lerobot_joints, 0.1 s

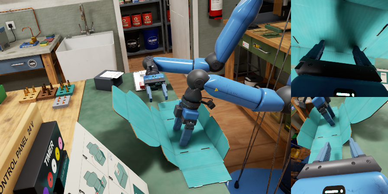R joints 26 21 78 67 -107 92, 558 -231 960, 19 89 -41, 98 -20 3, 60. L joints -24 20 95 -3 -96 10, 572 11 918, 31 -7 -95, 23 97 0, 90. Torso joints 694. Base. Camera 893 715 1493, -25 -85 -46, -94 33 -11
{"right_j1.pos": 26.1, "right_j2.pos": 21.4, "right_j3.pos": 78.4, "right_j4.pos": 67.5, "right_j5.pos": -106.7, "right_j6.pos": 91.8, "right_grip.pos": 63, "left_j1.pos": -23.9, "left_j2.pos": 20.2, "left_j3.pos": 94.5, "left_j4.pos": -3.4, "left_j5.pos": -96.5, "left_j6.pos": 9.9, "left_grip.pos": 96, "t1.pos": 693.6, "forward.pos": 0.0, "left.pos": 0.0, "turn_left.pos": 0.0}

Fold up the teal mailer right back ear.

{"right_j1.pos": 24.1, "right_j2.pos": 26.3, "right_j3.pos": 63.9, "right_j4.pos": 72.1, "right_j5.pos": -101.0, "right_j6.pos": 86.4, "right_grip.pos": 63, "left_j1.pos": -23.7, "left_j2.pos": 19.8, "left_j3.pos": 93.4, "left_j4.pos": -3.0, "left_j5.pos": -95.5, "left_j6.pos": 9.6, "left_grip.pos": 96, "t1.pos": 692.9, "forward.pos": 0.0, "left.pos": 0.0, "turn_left.pos": 0.0}
